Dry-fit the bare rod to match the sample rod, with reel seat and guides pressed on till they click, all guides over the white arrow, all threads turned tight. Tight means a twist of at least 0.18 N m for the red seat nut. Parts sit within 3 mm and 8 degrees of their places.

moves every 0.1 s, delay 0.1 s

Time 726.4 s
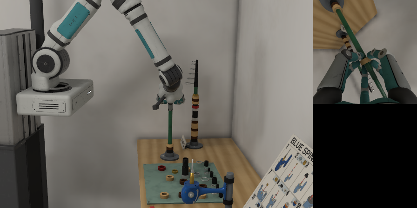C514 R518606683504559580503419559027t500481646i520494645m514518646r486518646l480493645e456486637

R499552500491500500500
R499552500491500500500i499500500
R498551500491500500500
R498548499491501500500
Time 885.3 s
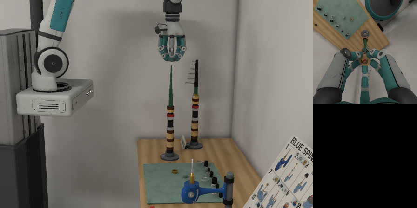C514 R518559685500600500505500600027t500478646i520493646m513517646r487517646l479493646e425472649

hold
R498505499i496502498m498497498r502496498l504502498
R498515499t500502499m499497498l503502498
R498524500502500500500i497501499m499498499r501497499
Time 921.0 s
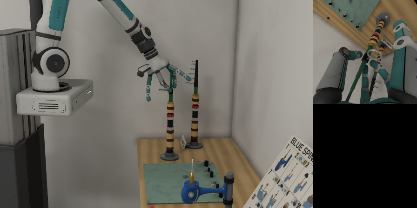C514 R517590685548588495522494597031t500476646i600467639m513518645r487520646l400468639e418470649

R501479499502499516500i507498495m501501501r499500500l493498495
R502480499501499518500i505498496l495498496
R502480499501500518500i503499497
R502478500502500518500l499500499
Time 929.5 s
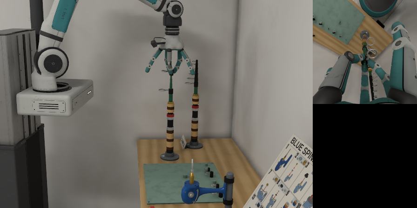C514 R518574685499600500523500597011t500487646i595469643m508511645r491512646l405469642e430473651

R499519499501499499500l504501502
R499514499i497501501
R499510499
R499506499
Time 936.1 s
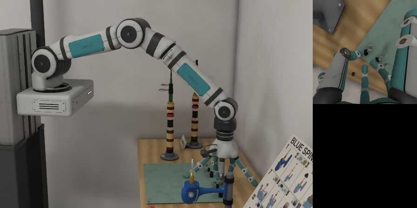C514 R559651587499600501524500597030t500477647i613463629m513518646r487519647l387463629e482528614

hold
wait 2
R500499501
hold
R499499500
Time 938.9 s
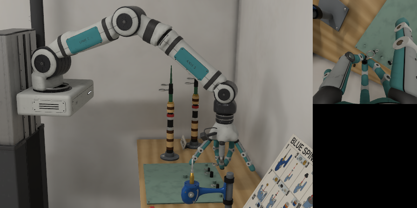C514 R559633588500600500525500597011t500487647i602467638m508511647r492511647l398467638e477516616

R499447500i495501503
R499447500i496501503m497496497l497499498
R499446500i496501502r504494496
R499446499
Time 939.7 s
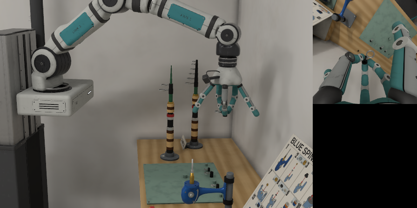C514 R559586588500600500525500597010t500487647i595469642m508510646r492511647l398467638e465498620

R499447499
R498460500500500500500
R498481500
hold
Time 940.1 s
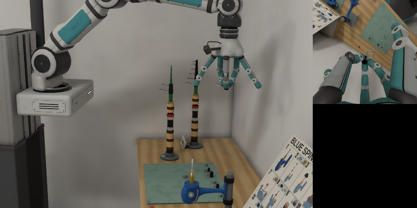C514 R559565588500600500525500597010t500487647i594469643m508510646r492511647l398467638e462495621

hold
hold
hold
hold
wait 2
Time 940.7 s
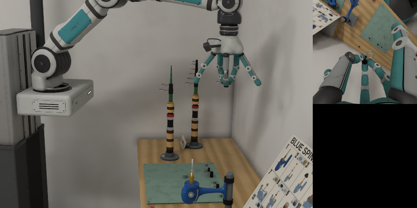C514 R559564588500600500525500597010t500487647i594469643m508510646r492511647l398467638e462495621

hold
R494498510
R488497521
R483496533
R480495542
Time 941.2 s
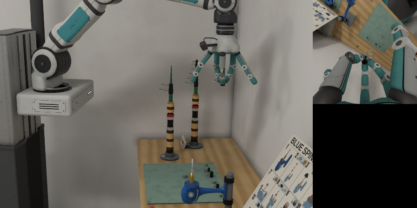C514 R556563594500600500525500597010t500487647i594469643m508510646r492511647l398467638e460491623

R479495547
R478495548
R477495548
R477495548
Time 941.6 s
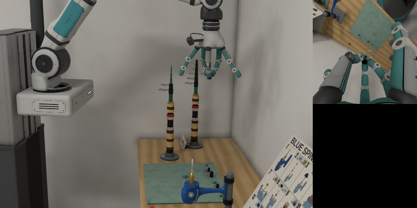C514 R547562616500600500525500597010t500487647i594470643m508510646r492511647l398467638e449482632

R477495548
R478495548
R478495548
R477495548
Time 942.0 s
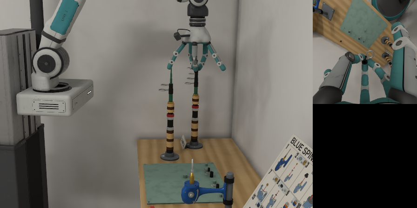C514 R538560638501600499525500597010t500487647i594470643m508510646r492511647l398467638e439476639

R477495547
R477495547
R478497547
R478499547
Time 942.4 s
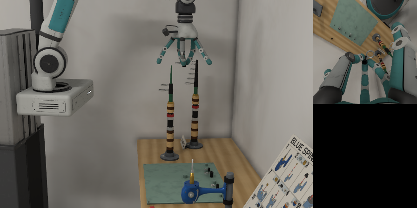C514 R528558660500600499525501597010t500487647i594470643m508510646r492511647l398467638e430473644

R478500546t501506497m497498499
R480500544
R483501535
R488501524
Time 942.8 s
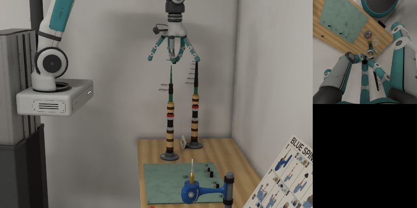C514 R519559680500600499525501597010t500487647i594470643m508511647r492511647l398467638e425472648

R493500512
hold
hold
hold
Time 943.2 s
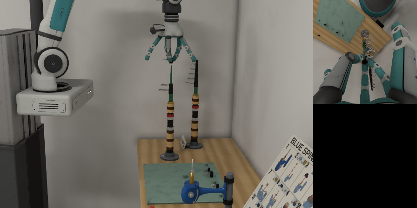C514 R517559685500600500525500597010t500487647i594470643m508511647r492511647l398467638e425472649

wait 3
R499498498
hold
hold
R499499499
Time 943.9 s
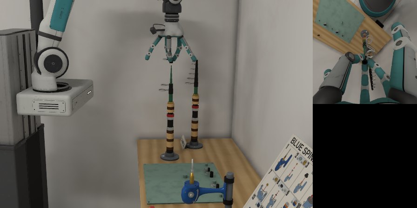C514 R517559685500600500525500597010t500487647i594470643m508511647r492511647l398467638e425472649

hold
R499505499t501512493i502499499m493493494r507490493l499500499
R499515499500501500500t501520487m489487489r511484488
R499525499500502500500t501524483i499500500m486483486r514480484l501500500
R500532499500503499500t501524483i496501502
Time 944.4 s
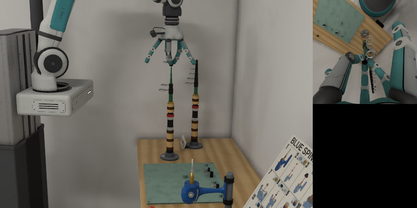C514 R517564685500600500526500597009t500488646i595469642m507510646r492510646l400468640e426472650

R500531499500503499500t501521486i495502502m488485489r514483486l499500499
R499525500500502500500t501517489i496502502m490488491r512485489l498500499
R499519499t501516489i497501502m491489491r511486489
R499514499t501516490l497499498
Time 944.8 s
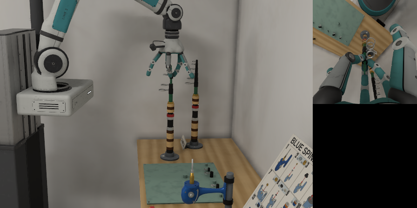C514 R518577685500600500529501596009t500488646i590471644m507510646r492511646l403469642e430473651

R499509499t501516489m490489491
Rt501516490
Rt501518489m489488491r511485489
Rt501520487m488486489r513484487
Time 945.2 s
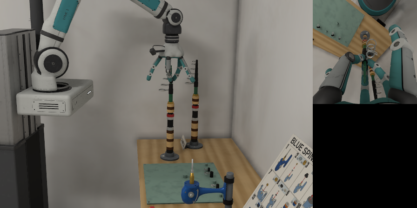C514 R518580685500600500529500596009t500488646i589471645m508510646r493510646l401468640e431474652

Rt501522484m487485487r514482485
Rt501518489i499500500m489488491r511486489
Rt501517490m489489492r510486490
R499501500500501500500t501519488m488488490r512485488
R499504499500502500500t501518488m489488490r511486489
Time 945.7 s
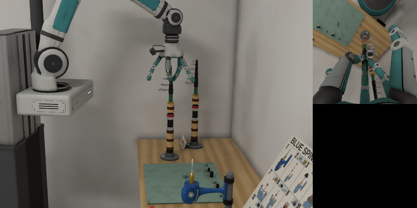C514 R518580685500600500529500596009t500488646i588471646m508510646r493510646l401468640e431474652

R499506499t501519487m488488490r512485488
R499507499t501521485m487486488r513483486
R499508499500501500500t501523484i501500500m486484487r514482485
R500510499t502523484
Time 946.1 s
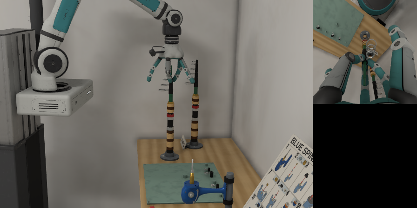C514 R518581685500600500531500595008t500488646i588471645m507509646r493510646l401468640e432474652

R500510499500500500500t502523484m486485487
Rm487483486r513482486
R500506500
R500502499
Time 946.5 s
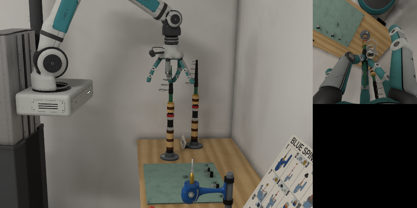C514 R518582685501600500532500595008t500488646i589471645m508509646r493510645l401468640e432474652

R500499499
R500497499
R499496499
R499496499
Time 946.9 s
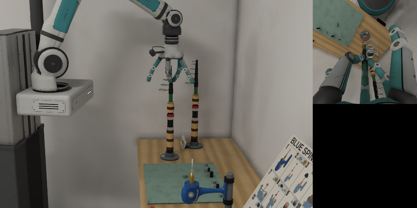C514 R518581685500600500532500595008t500488646i589471645m508509646r493510646l401468640e432474652

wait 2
Rt500513493m493491494r507490494
R500498500t500499500m500499500r500499500
Rm500501500r500501500
R499499499t500500499m500501499
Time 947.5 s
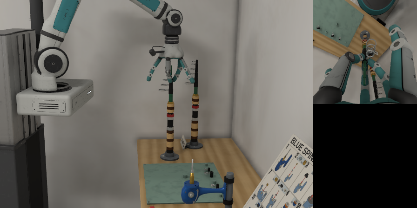C514 R518581685500600500532500595011t500486647i589471645m509509647r492510647l401468640e432474652

Rt500501499m500501499r499501499
R499497499t500500499r499501499
R499487499t500496499i502500499m503504500r497504500l499500499
R498475499t500492499i512496493m504507500r495507500l494498495
R498462499t500492500i516495490l493498495
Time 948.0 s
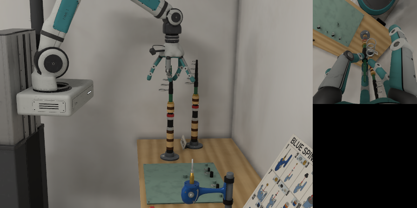C514 R518579685501600500532500595015t500484646i589471645m510511646r491512646l401468640e431474652

R500453497t500499501i516495489m500503501r499502501l491497492
R507458487t500500501i512496491m500502501r499501501l492497493
R515471475500499500500i509497493l494498494
R522495467l496498496
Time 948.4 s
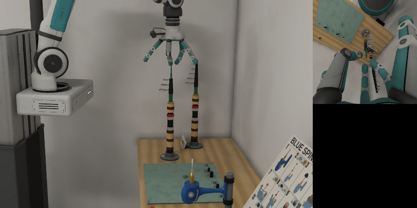C514 R519561683501600500532500595026t500479647i607465634m512517647r488517647l392465633e426472649

R525517464500499501500l498499498
R523533467500498500500
R519541471i500500499l499500499
R517544473
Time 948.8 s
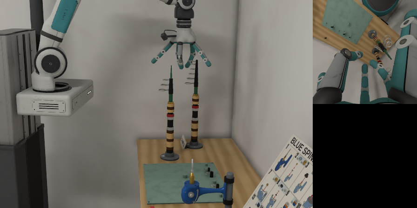C514 R530566668500600500529500596027t500478647i612464630m513518647r487517647l388463629e434474648

R516544473500499500500i501499499
R517544473i502499498
R518543473500499499500
R517543473
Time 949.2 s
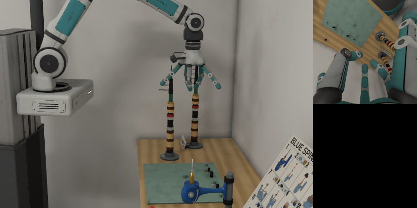C514 R538586657499600500528500596027t500478647i611464631m513518647r487517647l387464629e446480646

R517543473499499499500i501500499
R517543473
R518543473500499499500
R518544474500499499500
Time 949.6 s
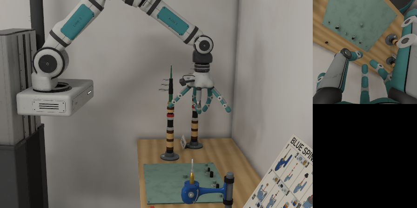C514 R546606645499600500527500596027t500478647i612464630m513518647r487517647l387464629e460489642

R517544474500499499500
R516544475500499499500
R514546478
R509548485
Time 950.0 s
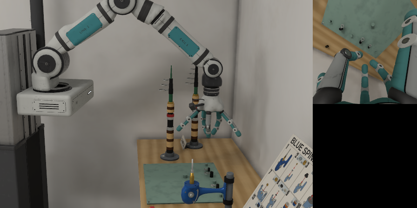C514 R554626633500600500525500597027t500478647i613464629m513518647r487517647l387464629e472502637

R505547492
R502539496499499499500
R499528499
R499513500500500499500
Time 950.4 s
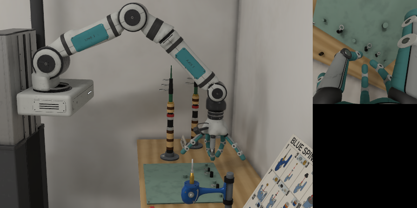C514 R558647629499600500524500597027t500478647i613464629m513518647r487517647l387464629e481516635

R499503499
hold
hold
R498505502
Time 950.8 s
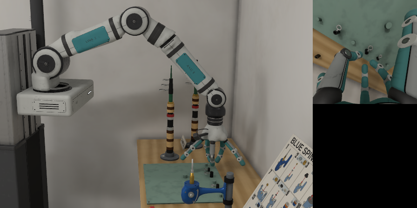C514 R557650629500600500524500597027t500478647i613464629m513518647r487517647l387464629e482518635

R497513503
R497519503
R497521502t500502500m499498500r501498500
R498519500t500505500m497495500r503496500
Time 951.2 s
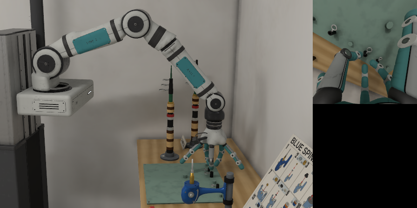C514 R557656630500600500524500597027t500478647i613464629m513518647r487517647l387464629e484522635

R498515499t500505500r503496500
R499508499t500506500m496495500r503496500
Rt500505500m496495500r504495500
Rt500506500m496495500
